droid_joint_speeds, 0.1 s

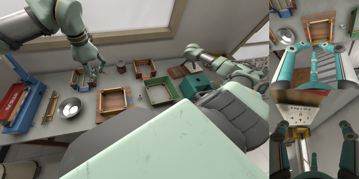R joints 4 73 -12 83 47 -83 64, 397 -787 114, 19 -74 -64, 81 -25 53, 142, tips 0 -82 147, 71 41 147, -71 41 147. L joints 100 7 -83 93 -121 121 -45, 451 -41 302, 0 0 -100, 0 -100 0, 26, tips 0 23 147, 17 -10 147, -17 -10 147. Torso joints 390. Base. Camera 86 -40 632, 47 -28 -84, -51 -86 0

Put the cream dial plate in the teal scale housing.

[0.70, -0.29, -0.06, -0.56, 0.33, -0.90, -0.02, 0.00, 0.000, 0.000, 0.000, 0.000, 0.000, 0.000, 0.000, 0.000, 0.000, 0.00, 0.00, 0.00, 0.00, 0.00, 0.00, 0.00, 0.89, 0.000, -0.019, 0.000, -0.014, 0.008, 0.000, 0.015, 0.008, 0.000, 0.000, 0.000, 0.000, 0.00]
